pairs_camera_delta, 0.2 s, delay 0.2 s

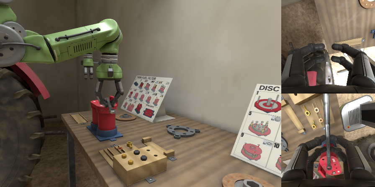R -121 35 636, -5 98 21, -97 1 -25, 6, tips 18 -11 146, 18 11 145, -18 11 145, -18 -11 145. L -368 -95 1180, -2 99 13, 33 13 -93, 15, tips 19 15 131, 18 -16 131, -18 -15 131, -18 16 131. Base. Camera 1109, 2 -99 -14

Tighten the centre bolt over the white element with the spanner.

R: position x=-38 y=-10 z=+25 rotation rx=-0.2 ry=+7.6 rz=+1.1 grip=-6 thumb thumb_x=+0 thumb_y=+28 thumb_z=-16 index index_x=+0 index_y=-38 index_z=-27 middle middle_x=+0 middle_y=-37 middle_z=-24 ring ring_x=+0 ring_y=+37 ring_z=-25 | L: position x=+0 y=+0 z=+0 grip=+1 thumb thumb_x=+0 thumb_y=+0 thumb_z=+0 index index_x=+0 index_y=+0 index_z=+0 middle middle_x=+0 middle_y=+1 middle_z=+0 ring ring_x=+0 ring_y=+0 ring_z=+0 | base forward=+0 left=+0 turn_left=+0.0
